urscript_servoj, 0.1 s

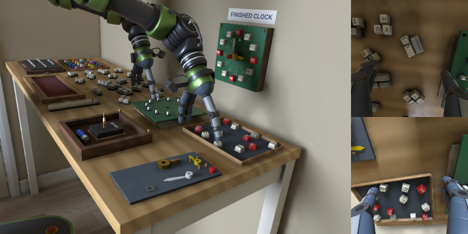R joints -6 19 49 -49 -67 -72, 577 -252 853, 12 -5 -99, -19 98 -8, 126, tips 0 -76 145, 12 74 146, -12 74 146. L joints -14 8 67 34 -59 98, 512 81 856, 8 11 -99, 20 -98 -10, 126, tips 0 75 145, 12 -74 147, -12 -74 147. Torso joints 838. Base. Camera 285 -836 1129, 33 87 -37, 94 -33 6
servoj([-0.1111, 0.3262, 0.8524, -0.8517, -1.1621, -1.2621]) # right
rq_move(0) # right
set_thumb([0.000, -0.076, 0.145]) # right
set_index([0.012, 0.074, 0.146]) # right
set_middle([-0.012, 0.074, 0.146]) # right
servoj([-0.2384, 0.1349, 1.1659, 0.5958, -1.0214, 1.7187]) # left
rq_move(0) # left
set_thumb([0.000, 0.075, 0.145]) # left
set_index([0.012, -0.074, 0.147]) # left
set_middle([-0.012, -0.074, 0.147]) # left
set_torso([0.838])
set_base([0.000, 0.000, 0.0000])

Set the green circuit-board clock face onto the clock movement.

servoj([-0.1261, 0.3246, 0.8561, -0.8484, -1.1738, -1.2539]) # right
servoj([-0.2538, 0.1453, 1.1527, 0.5941, -1.0112, 1.7311]) # left
